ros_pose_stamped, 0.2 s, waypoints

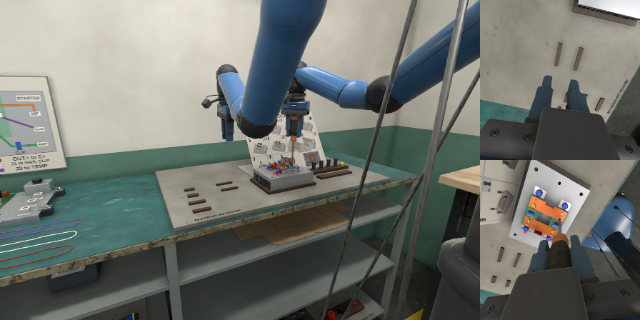R 575 95 228, 0 0 -100, -51 -86 0, 30. L 583 350 217, 7 1 -100, -91 -40 -7, 24. Base. Camera -311 332 386, 96 -3 -28, -3 -100 -1
right_pose: {position: {x: 0.5747, y: 0.0952, z: 0.2275}, orientation: {x: -0.964, y: 0.267, z: -0.002, w: 0.002}}
right_gripper: {position: 0.0300}
left_pose: {position: {x: 0.5829, y: 0.3498, z: 0.2167}, orientation: {x: -0.835, y: 0.548, z: -0.026, w: 0.026}}
left_gripper: {position: 0.0239}
base: {forward: 0.0000, left: 0.0000, turn_left: 0.000}

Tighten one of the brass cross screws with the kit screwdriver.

right_pose: {position: {x: 0.5746, y: 0.0945, z: 0.2262}, orientation: {x: -0.866, y: 0.499, z: -0.002, w: 0.001}}
right_gripper: {position: 0.0202}
left_pose: {position: {x: 0.5832, y: 0.3499, z: 0.2166}, orientation: {x: -0.835, y: 0.548, z: -0.026, w: 0.025}}
base: {forward: 0.0001, left: 0.0001, turn_left: 0.000}
